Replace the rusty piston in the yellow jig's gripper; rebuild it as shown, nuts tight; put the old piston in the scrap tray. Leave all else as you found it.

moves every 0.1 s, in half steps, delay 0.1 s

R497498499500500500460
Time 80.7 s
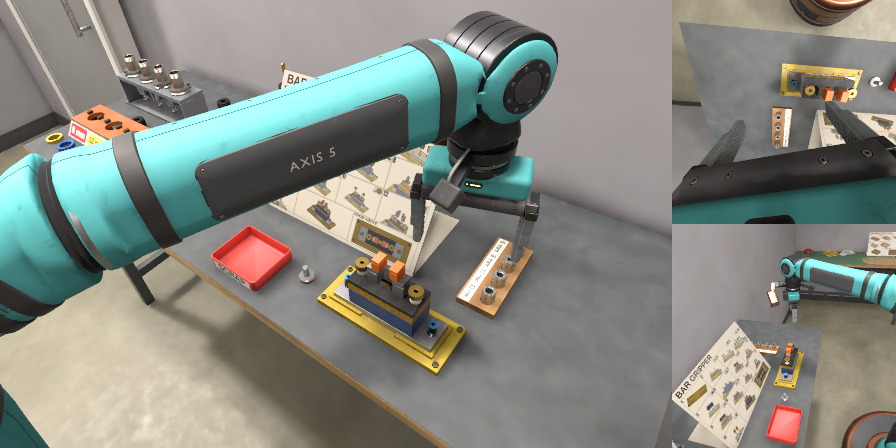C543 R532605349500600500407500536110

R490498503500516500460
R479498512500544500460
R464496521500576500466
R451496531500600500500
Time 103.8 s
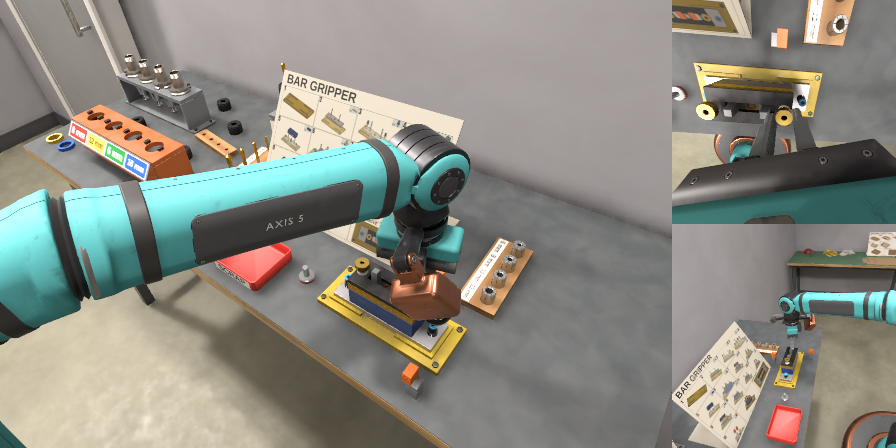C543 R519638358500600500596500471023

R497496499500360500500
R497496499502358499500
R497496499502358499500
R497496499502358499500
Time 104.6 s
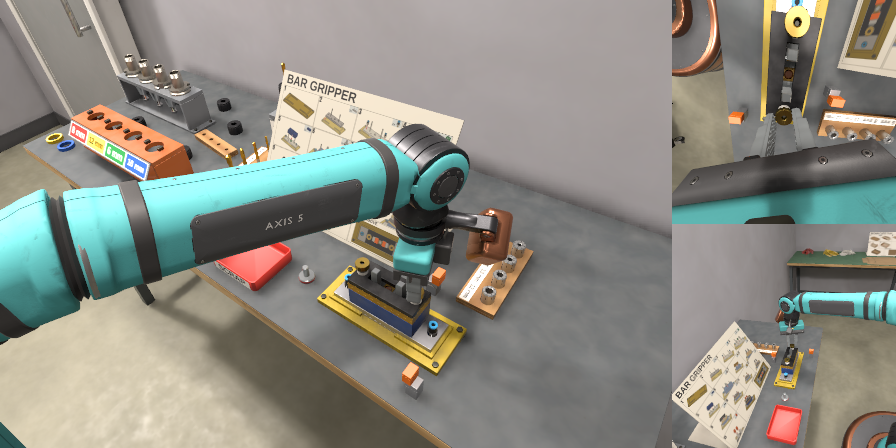C543 R519638358500600500522500598023

R497496499500356500500
R497496499500356500500
R498496501500356500500
R498496501500358500500
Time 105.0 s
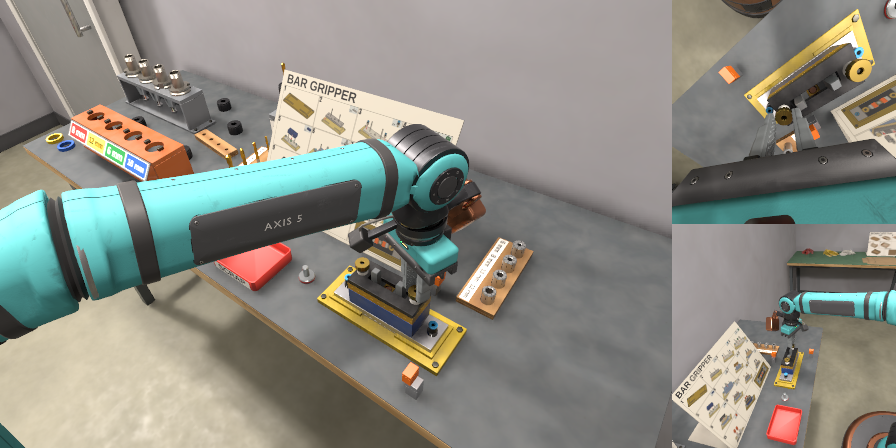C543 R519638358500600500442500582023

R498496501500358500500
R497496499500358500500
R497496499500358500500
R497496499500358500500
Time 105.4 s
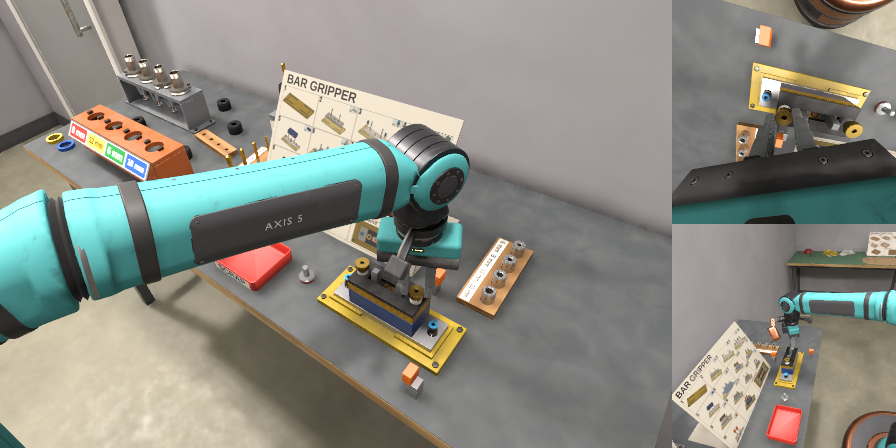C543 R519638358500600500401500512023

R497496499500356500500
R497496499500356500500
R496496500500356500500
R496496500500358500500
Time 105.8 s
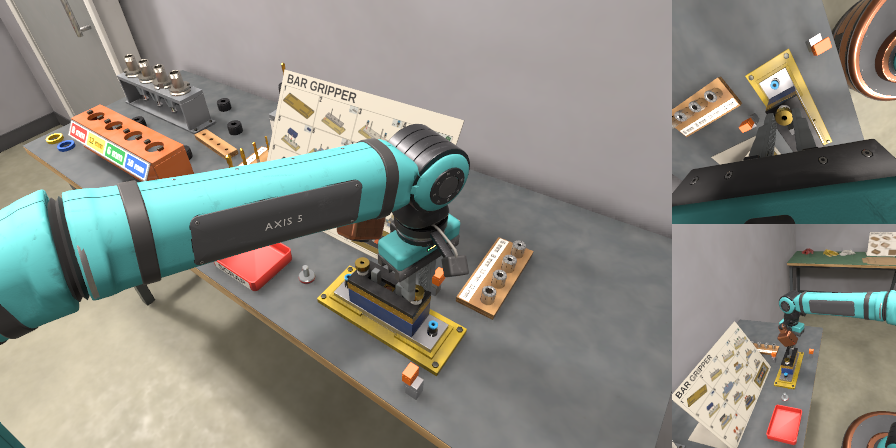C543 R519638358501600500425500434023

R496496500500358500500
R496496500500358500500
R496496500500364500500
R497496499500404500500
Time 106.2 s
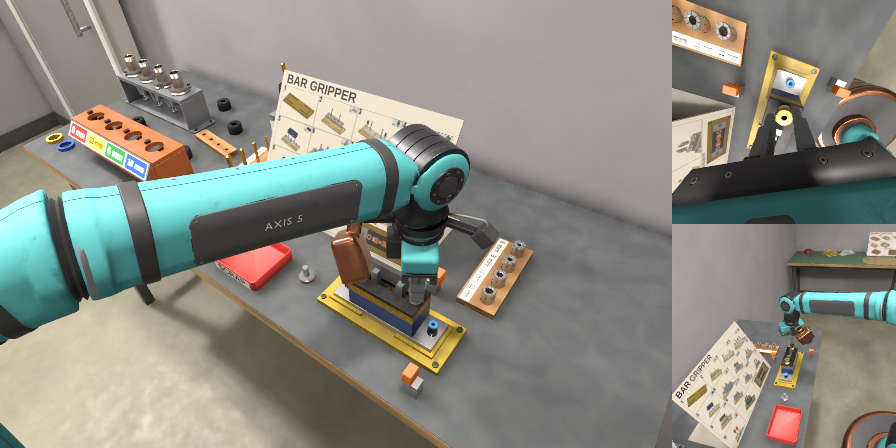C543 R519638358501600500498500400023

R497496499500448500510
R496496498500482500505
hold
hold
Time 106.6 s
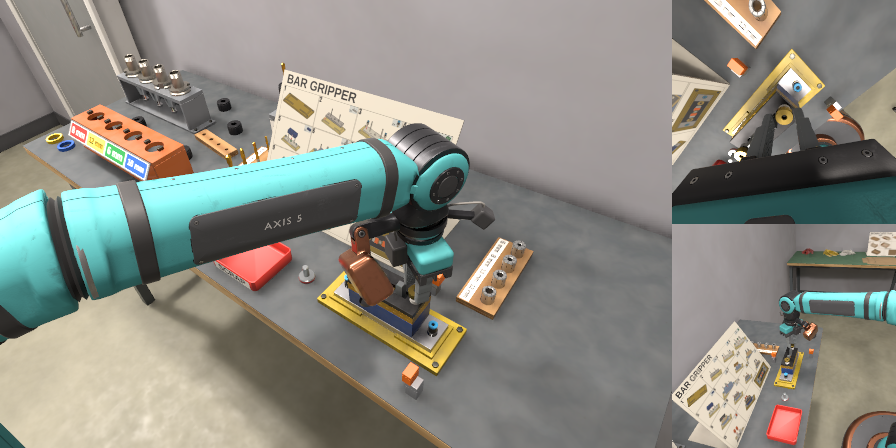C543 R519638358500600500531500405028

R497498499500508500500
R497498499500548500500
R497496499500592500500
R497496499500626500500
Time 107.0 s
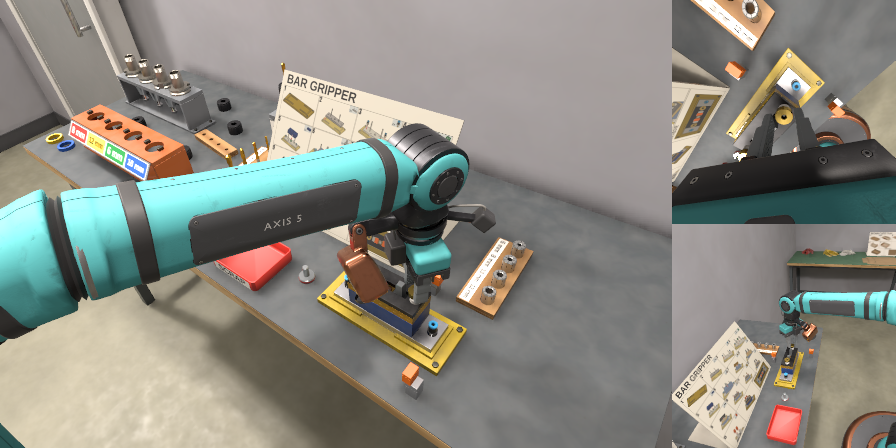C543 R518638358500600500517500401028

R497496499500638500500
R497498499500642500500
R499498498500642500500
R499498498500642500500
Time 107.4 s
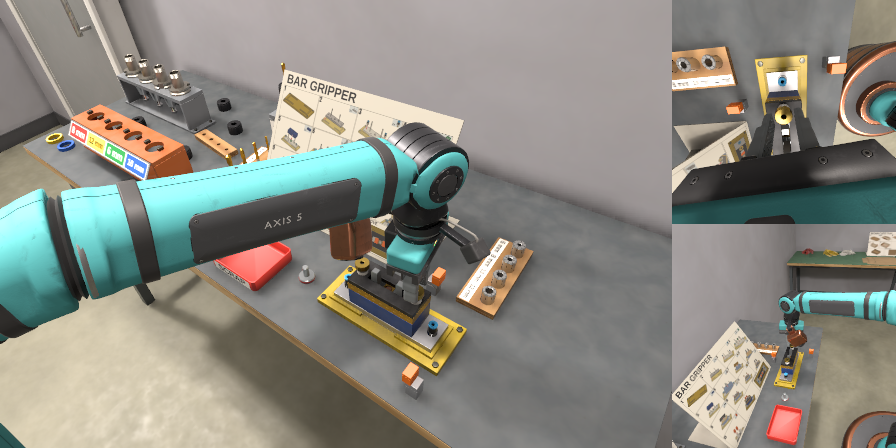C543 R518638358500600500441500419028

R499498498502642499500
R497496499502642499500
R497496499502644499500
R497496499502644499500
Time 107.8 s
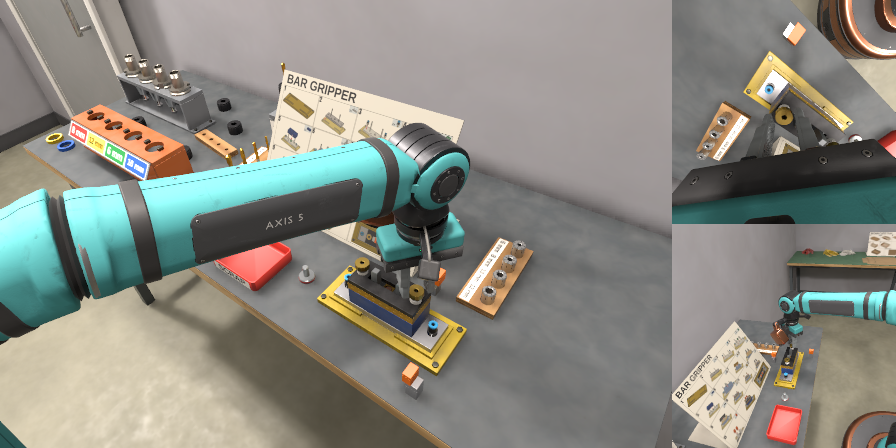C543 R519638358500600500401500489028

R497498499500644500500
R496498498500642500500
R497498499500642500500
R497496499500642500500
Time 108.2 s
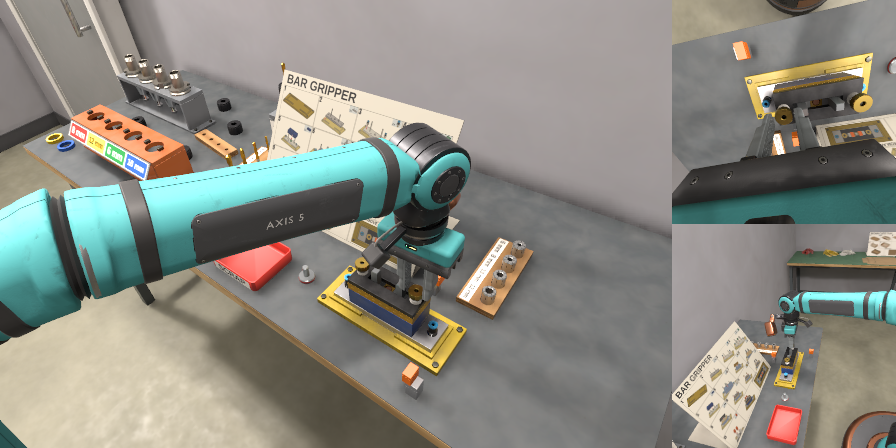C543 R519638358500600500425500567028

R497496499500642500500
R497496499499642498500
R497498499499642498500
R497498499499642498500
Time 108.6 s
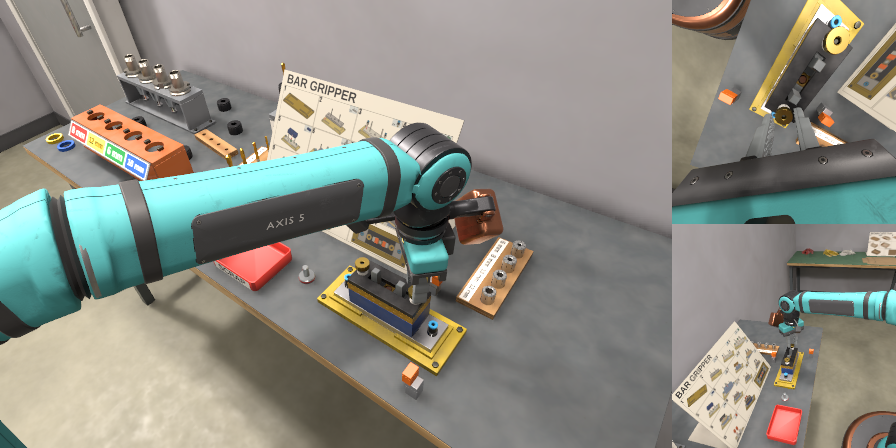C543 R519638358500600500499500600028

R497498499500644500500
R497498499500644500500
R497496499500644500500
R499498498500642500500
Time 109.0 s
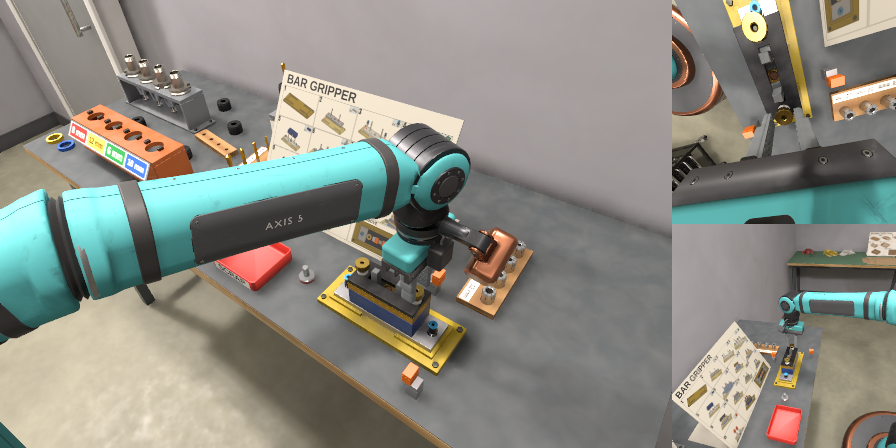C543 R519638358500600500574500567028

R499498498500642500500
R499500498500642500500
R497500499498634501500
R497498499498596501500
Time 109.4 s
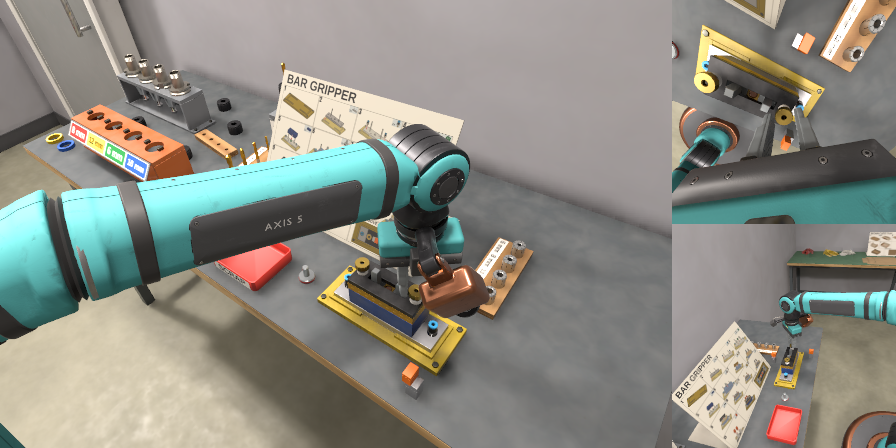C543 R519638358500600501600500490028

R497498499500552500500
hold
hold
hold
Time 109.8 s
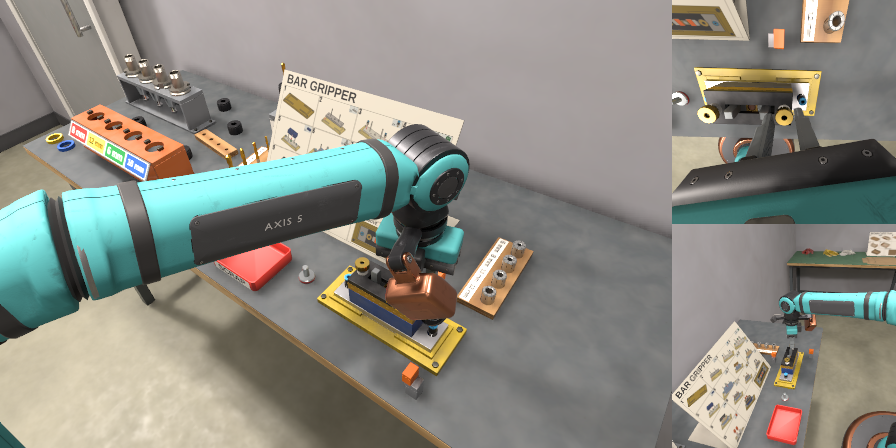C543 R519638358500600500591500459028

R497498499500500500471
hold
hold
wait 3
R497498499500452500500
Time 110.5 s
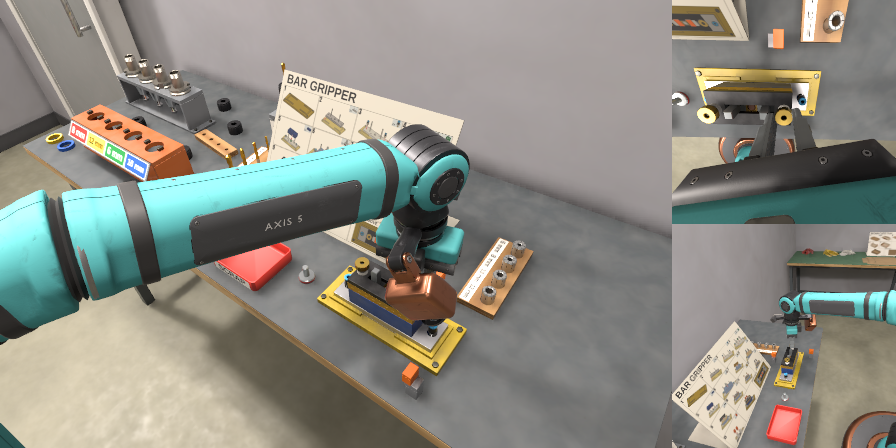C543 R519638358500600500591500459023

R497498499500406500500
R497498499500370500500
R497498499500362500500
R497498499500358500500
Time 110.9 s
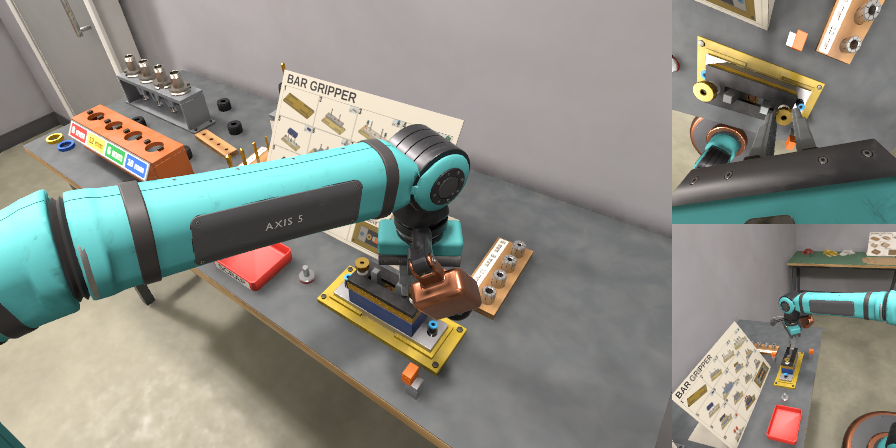C543 R519638358500600500600500500023

R497496499500358500500
R497496499500358500500
R497496499500358500500
R497496499500356500500
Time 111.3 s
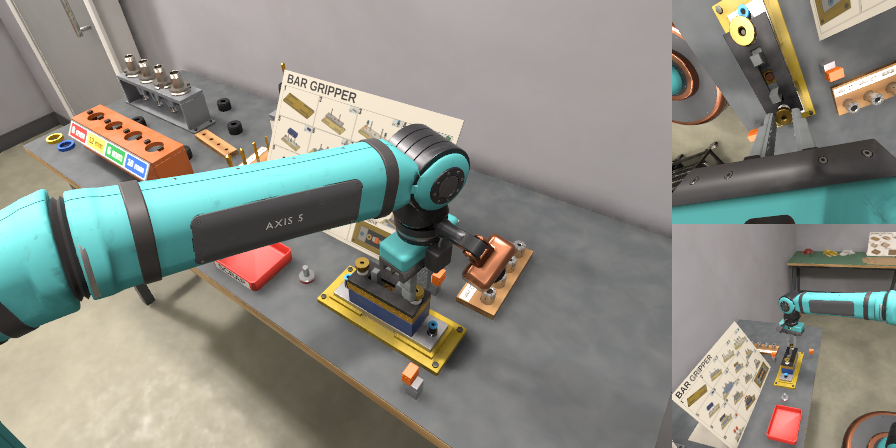C543 R519638358500600500568500573023

R497496499500356500500
R497496499500358500500
R497496499501358502500
R497496499501358502500
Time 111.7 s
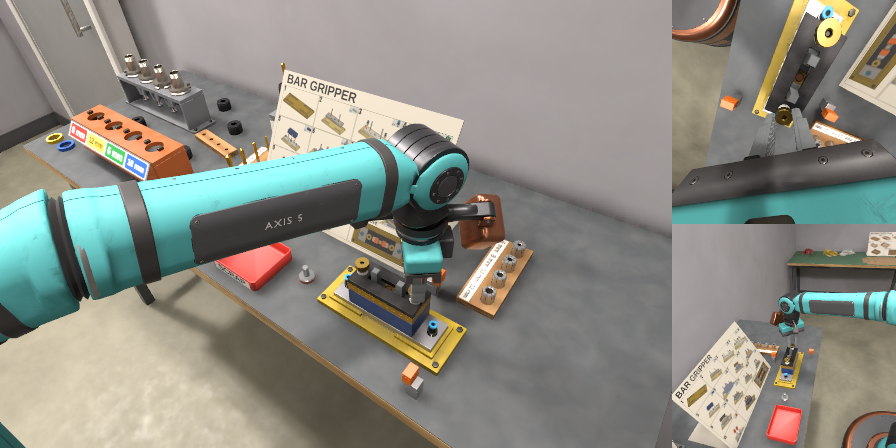C543 R519638358501600500491500600023

R497496499500356500500
R497496499500356500500
R497496499500358500500
R497496499500358500500
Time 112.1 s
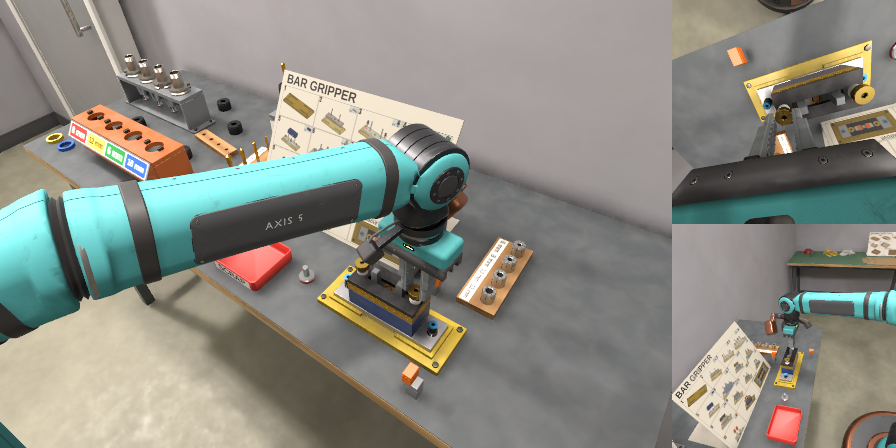C543 R519638358500600500420500560023

R497496499500358500500
R497496499500356500500
R497496499500356500500
R497496499500358500500
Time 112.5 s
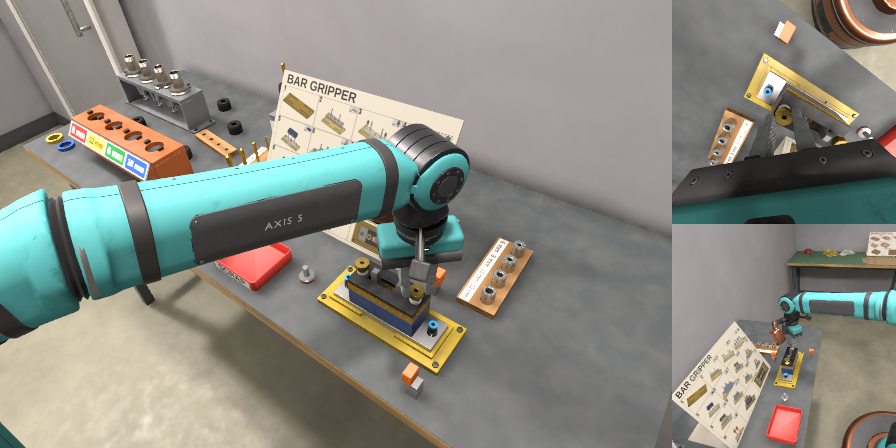C543 R519638358500600500402500481023

R497496499500358500500
R497496499500358500500
R497496499500356500500
R497496499500356500500
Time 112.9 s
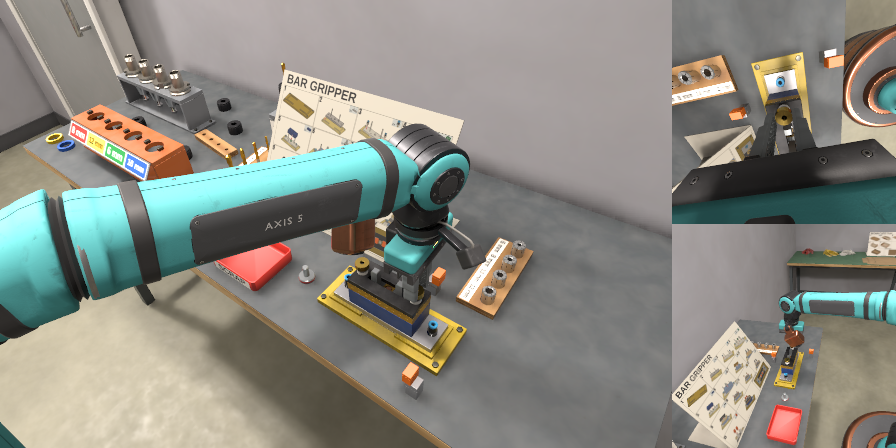C543 R519638358500600500448500414023

R497496499500364500500
R497496499500404500500
R497496499500450500510
R497496499500482500505
